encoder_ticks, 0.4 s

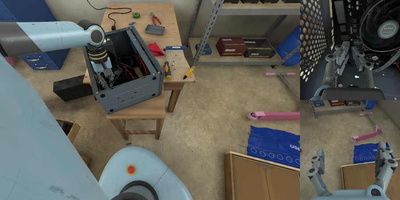R joints -3 13 95 36 -29 138, 526 -268 615, 83 21 -52, 36 -91 21, 104. L joints -15 38 93 45 -79 73, 246 433 512, -12 -12 -99, 95 -31 -8, 3. Torso joints 323. Camera 127 47 980, 36 36 -86, 70 -71 0
2009,2192,3128,2461,1715,3619,104,1879,2481,3110,2555,1155,2876,3,323

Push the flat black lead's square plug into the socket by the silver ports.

2009,2192,3128,2461,1715,3619,104,1877,2488,3125,2561,1146,2886,1,323
